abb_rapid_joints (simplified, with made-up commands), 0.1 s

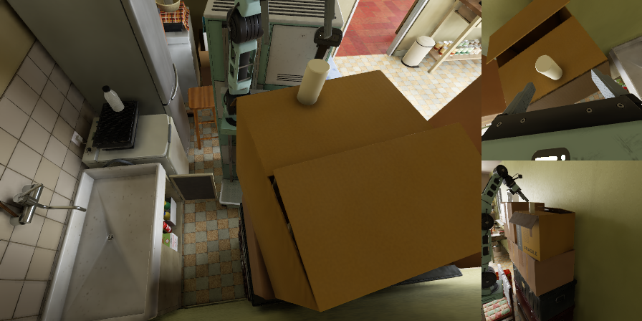R joints -11 0 21 35 -14 103 -157, 540 19 1925, 67 15 -73, 7 -99 -14, 110. Torso joints 987. Camera 990 -63 2175, -50 -2 -87, -8 100 2
MoveAbsJ [-11.5,0.1,20.6,34.7,-13.6,103.3,-157.1], v10, fine, tool0;
g_MoveTo 110.0;
Set_torso [987.2];

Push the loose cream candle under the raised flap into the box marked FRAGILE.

MoveAbsJ [-15.3,2.4,24.1,31.9,-18.6,103.3,-163.1], v200, fine, tool0;
